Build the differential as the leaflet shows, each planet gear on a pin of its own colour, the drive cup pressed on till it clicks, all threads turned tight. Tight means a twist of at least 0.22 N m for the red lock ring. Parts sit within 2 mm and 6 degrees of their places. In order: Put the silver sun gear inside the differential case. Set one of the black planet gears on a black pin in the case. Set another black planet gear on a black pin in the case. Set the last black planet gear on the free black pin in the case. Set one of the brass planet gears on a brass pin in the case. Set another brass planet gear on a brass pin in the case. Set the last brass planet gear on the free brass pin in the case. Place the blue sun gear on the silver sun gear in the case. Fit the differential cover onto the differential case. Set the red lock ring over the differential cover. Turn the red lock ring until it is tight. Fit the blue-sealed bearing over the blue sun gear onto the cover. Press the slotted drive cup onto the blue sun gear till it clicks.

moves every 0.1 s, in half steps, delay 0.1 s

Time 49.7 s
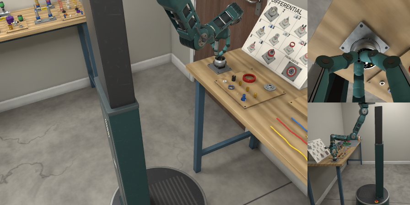C539 R566696578500600500557500418005t500490652i509505652m490506652e530641517

Rt500498500i502501500m498501500
R500498500t500498500i502501500m498501500
R500494500t500494500i505503500m495503500
R500488498t500491500i507504500m494504500
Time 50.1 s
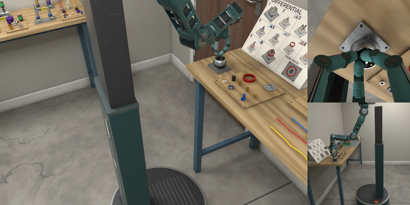C539 R566696578500600500557500418010t500487652i511507652m487507652e530641517

R500478498
R502468496500502500500
R508472476504514496500i502501500
R518484448508526490500
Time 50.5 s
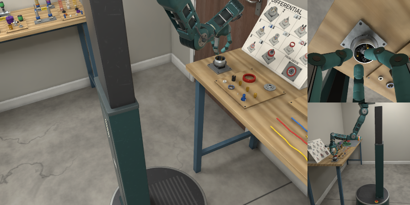C539 R567690577500600501556500417025t500479652i518510652m482510652e530641517

R526498422508534488500
R533502408508534488500
R535506402510534488500
R535508402510534488500
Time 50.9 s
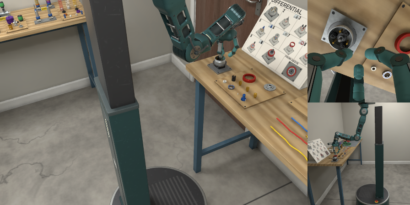C539 R573690561509599506535503406025t500479652i518510652m482511652e523646505

R535510404508534488500
R537510404508534488500
R537512404508534488500
R535512404508534488500
